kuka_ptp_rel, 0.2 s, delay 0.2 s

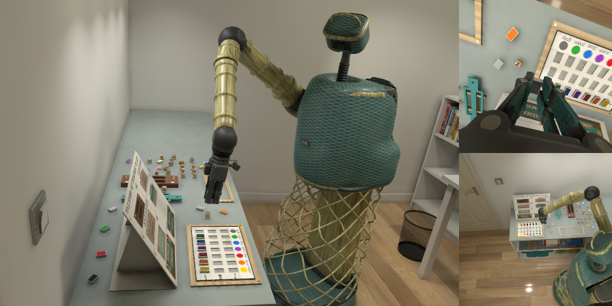R joints 127 1 43 97 -56 -51 90, 721 109 128, 10 -7 -99, 35 93 -3, 18. Torso joints 611. Base. Camera 1333 1163 799, -50 -78 -37, -86 50 9

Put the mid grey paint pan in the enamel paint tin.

PTP_REL {A1 -2.19, A2 -1.91, A3 -0.82, A4 -1.71, A5 -0.65, A6 1.23, A7 0.80}
GRIP(0.3)
